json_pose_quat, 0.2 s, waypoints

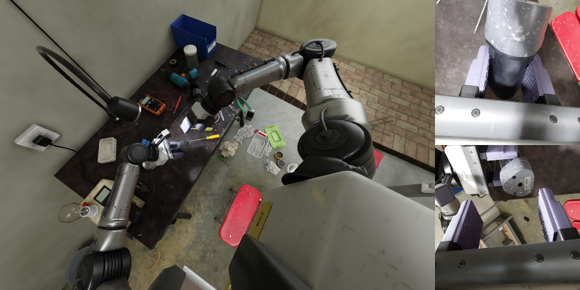R 405 -225 184, 33 64 -69, -31 -62 -72, 68. L 443 -138 83, -40 -61 -69, -82 57 -3, 39. Camera 189 -48 680, 19 -31 -93, -86 -51 0
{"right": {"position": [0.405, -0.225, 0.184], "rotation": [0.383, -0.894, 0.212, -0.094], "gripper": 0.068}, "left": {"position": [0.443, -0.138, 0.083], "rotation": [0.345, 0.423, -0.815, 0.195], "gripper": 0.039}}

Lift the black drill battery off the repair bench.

{"right": {"position": [0.412, -0.208, 0.166], "rotation": [0.388, -0.891, 0.216, -0.096]}, "left": {"position": [0.448, -0.134, 0.087], "rotation": [0.377, 0.452, -0.776, 0.225], "gripper": 0.000}}
